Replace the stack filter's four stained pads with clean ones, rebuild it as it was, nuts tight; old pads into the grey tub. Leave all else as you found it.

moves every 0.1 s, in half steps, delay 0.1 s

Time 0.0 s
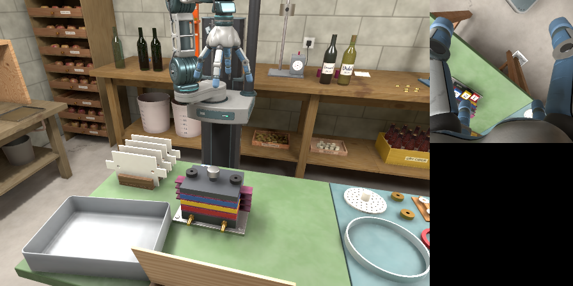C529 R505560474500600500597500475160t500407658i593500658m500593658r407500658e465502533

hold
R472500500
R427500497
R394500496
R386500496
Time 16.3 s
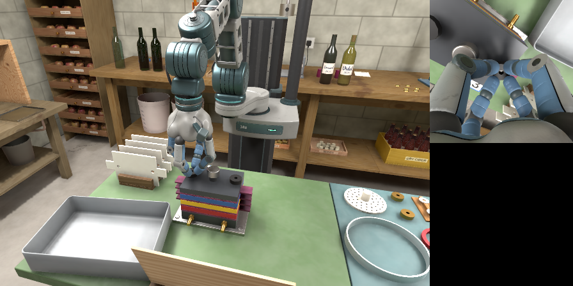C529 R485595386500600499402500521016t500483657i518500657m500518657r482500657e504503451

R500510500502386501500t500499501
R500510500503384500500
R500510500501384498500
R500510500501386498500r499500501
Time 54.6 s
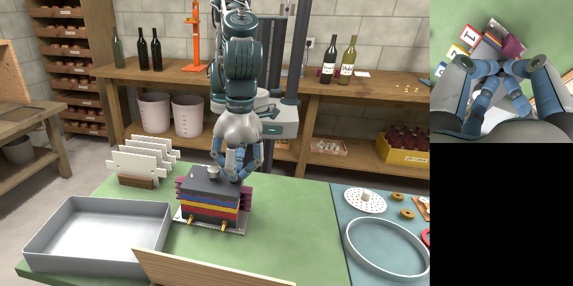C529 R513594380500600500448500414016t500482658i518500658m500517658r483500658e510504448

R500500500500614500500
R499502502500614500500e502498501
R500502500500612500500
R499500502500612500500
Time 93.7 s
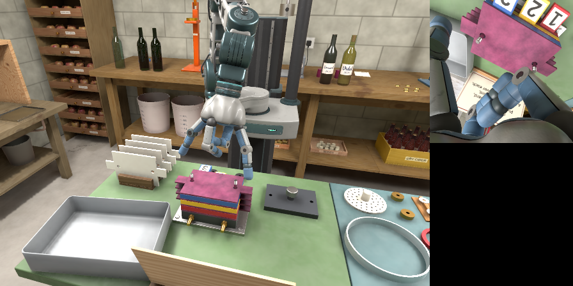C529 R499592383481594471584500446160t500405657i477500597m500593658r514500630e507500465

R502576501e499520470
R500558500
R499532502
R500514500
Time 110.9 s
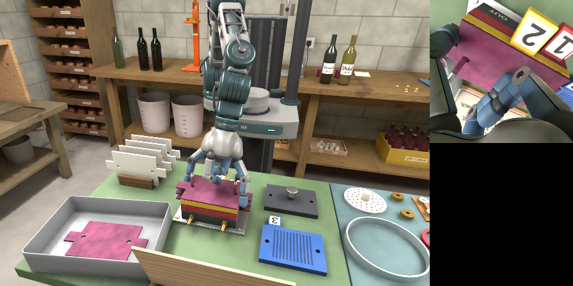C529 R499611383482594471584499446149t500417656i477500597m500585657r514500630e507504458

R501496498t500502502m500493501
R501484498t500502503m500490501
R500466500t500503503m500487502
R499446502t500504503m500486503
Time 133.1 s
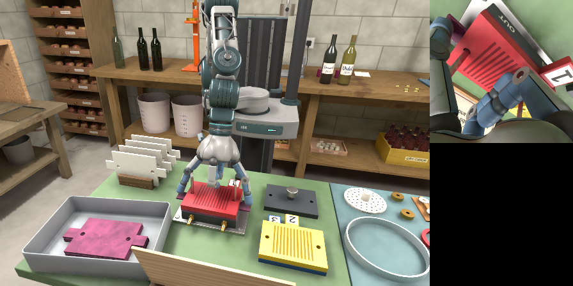C529 R499616385492594467597500476160t500406657i477500597m500591658r514500630e503505459

Rt500505499m500499499
hold
Rt500507500m500498499
Rt500512500m500496500
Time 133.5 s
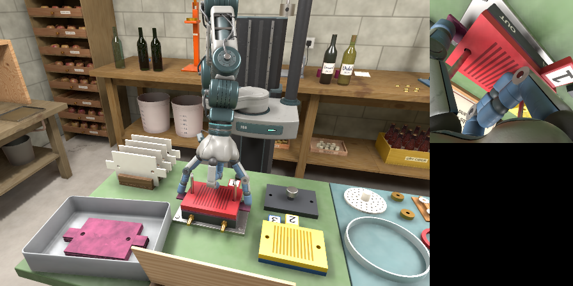C529 R499616385492594467597500476160t500411657i477500597m500590657r514500630e503505459

Rt500511501m500494501
Rm500493501
Rt500503500m500494501
Rt500503500m500494500
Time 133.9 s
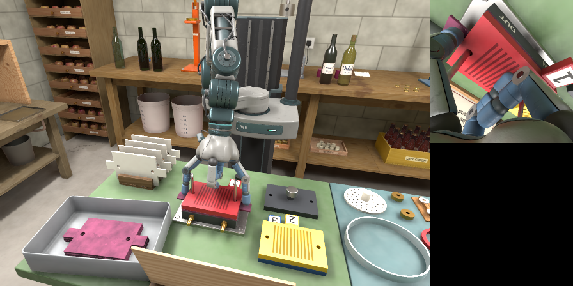C529 R499616385492594467597500476143t500422658i477500597m500584658r514500630e503505459

Rt500504500m500494500
Rt500505500m500494500
Rm500493500
Rt500506501m500491500
Rm500489501
R502496501t500506502m500486502
R502484501m500482502
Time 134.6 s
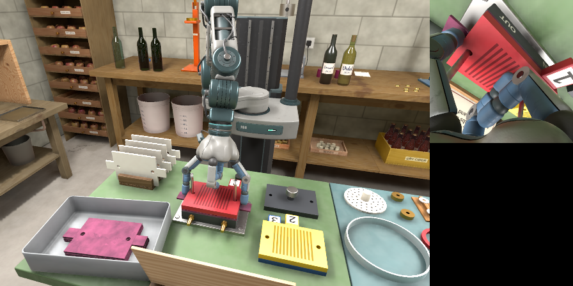C529 R499616385492594467597500476138t500423657i477500597m500580656r514500630e503505459

R500466500
R500444500
R500428500
R500422500
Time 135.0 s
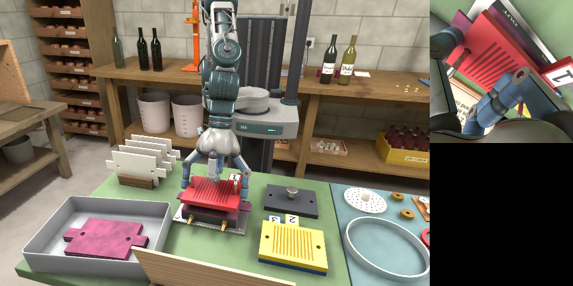C529 R499609385492594467597500476137t500421657i477500597m500577657r514500630e502503463

R501422498
R519430487
R543444473
R570472457
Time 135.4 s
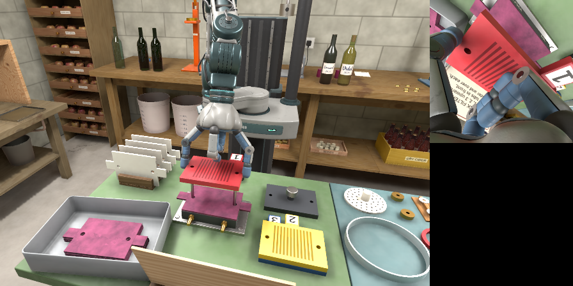C529 R502591383492594466597500476137t500421657i477500597m500577657r514500630e504499469

R589494444
R597504440
R597504440
R597502440
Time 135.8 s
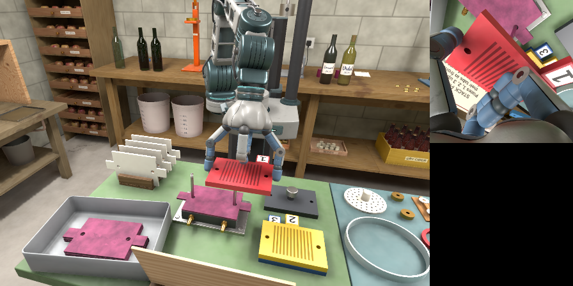C529 R521590371492594467597500476137t500421657i477500597m500577657r514500630e514502457

R597506440
R591520443
R582538451e553538443
R554568467
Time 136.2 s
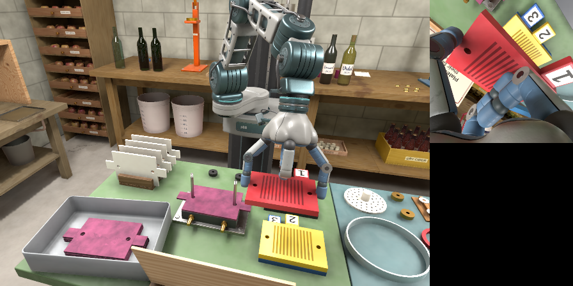C529 R541593359492594467597500476137t500421657i477500597m500577657r514500630e527508443

R524596484
R505606497
R499600502
R497570503
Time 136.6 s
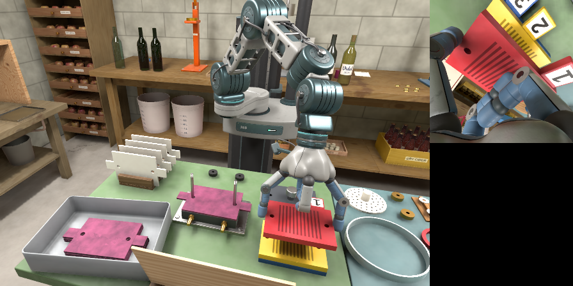C529 R546613355491594467597500476137t500421657i477500597m500577657r514500630e531516434

R497538503
hold
R499502502
hold
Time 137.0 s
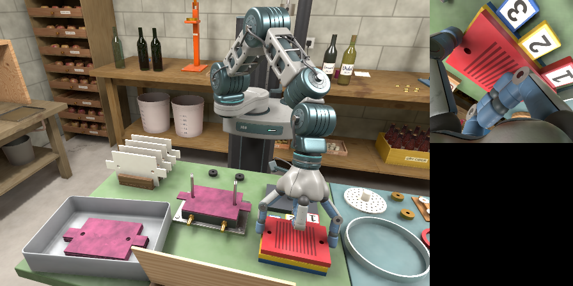C529 R546620356492594467597500476137t500421657i477500597m500577657r514500630e532518433

hold
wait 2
R497498500
hold
hold
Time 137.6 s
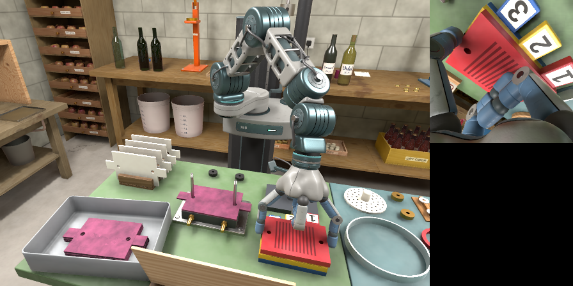C529 R546620356492594467597500476137t500421657i477500597m500577657r514500630e531518433

hold
Rt500495501m500501502
Rt500500504m500494504
Rt500505505
R500500500t500505504m500493503
Rt500498502m500495503
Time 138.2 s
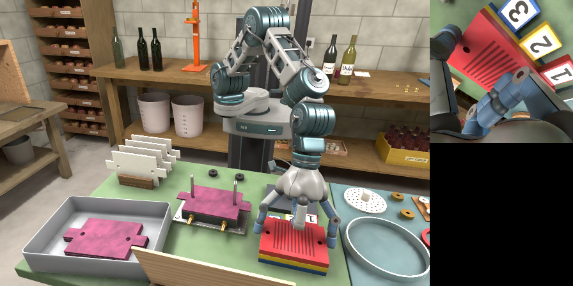C529 R546620356492594467597500476139t500418660i477500597m500577660r514500630e532518433

Rt500490498m500496503
Rt500479492m500500502
Rt500475487m500508499
Rt500491495m500515496
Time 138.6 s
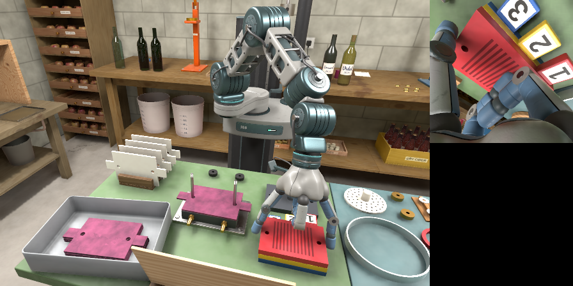C529 R546620356492594467597500476154t500403657i477500597m500576662r514500630e532518433

R500500500t500505501m500515495
Rt500510505m500511497
Rt500507503m500506498
R500494500
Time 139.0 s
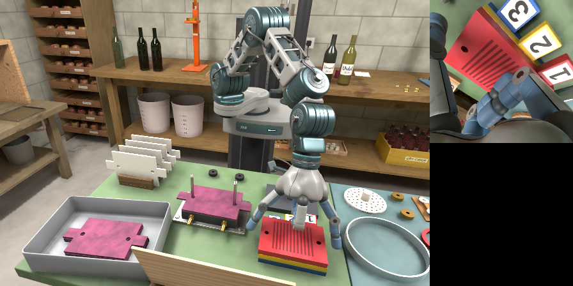C529 R546620356492594467597500476160t500403656i477500597m500591658r514500630e531518433

R500464500
R500430500m500501500
R499404502
R493396505
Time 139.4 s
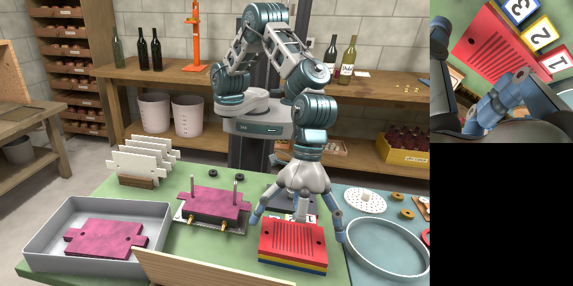C529 R546610356492594466597500476160t500405657i477500597m500593657r514500630e530513438

R472404518497506500500
R443424534495512503500
R420456546492516504500
R408484554492520504500
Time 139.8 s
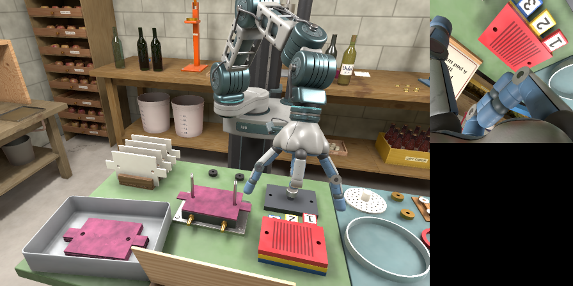C529 R537591361489593464596500471160t500405657i477500597m500594657r514500630e523505449

R403498557492522504500
R403500557492520504500
R403500557491520505500
R406504557491520505500
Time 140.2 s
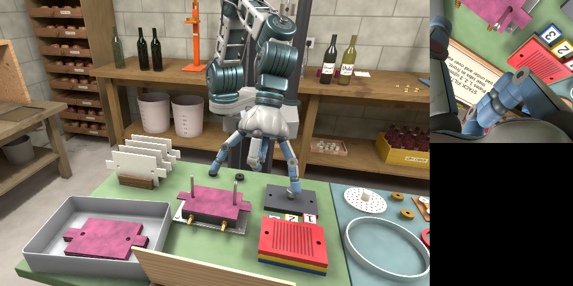C529 R516591373481590460590500457160t500405657i477500597m500594657r514500630e513500463

R417522550493518505500
R431544542495516503500
R460568524497510503500e492512488
R485586508e504524461
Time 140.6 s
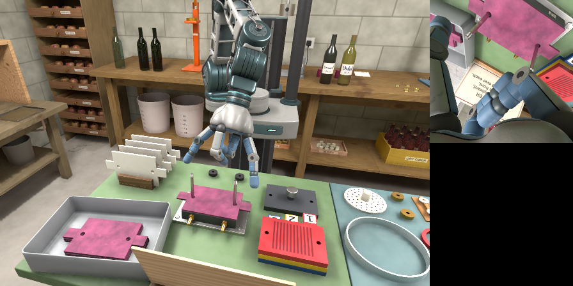C529 R500597383473587458584499446160t500405657i477500597m500594657r514500630e509500467

R499592502
R503588500
R500566500
R500540500
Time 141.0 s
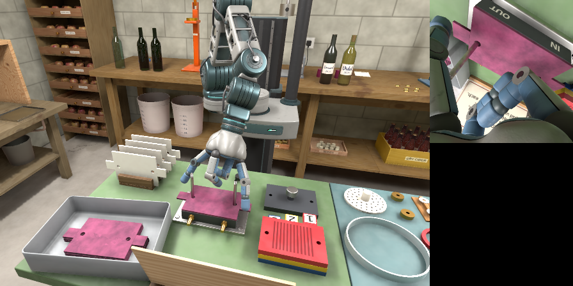C529 R499616383472587458584500445160t500405657i477500597m500594657r514500630e511506456

R503518500
hold
R500500500
hold
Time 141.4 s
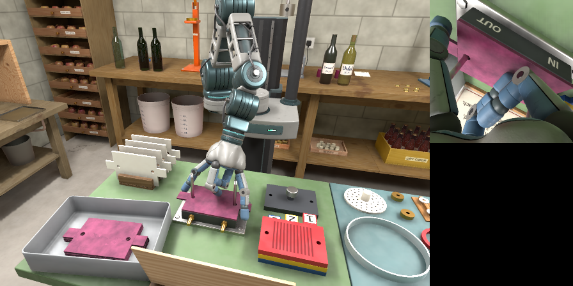C529 R499620383472587458584500445160t500405657i477500597m500594657r514500630e512507454

Rt500505501m500502498
Rt500507500
Rt500507500m500501498
Rt500507500m500498500
Rm500496500
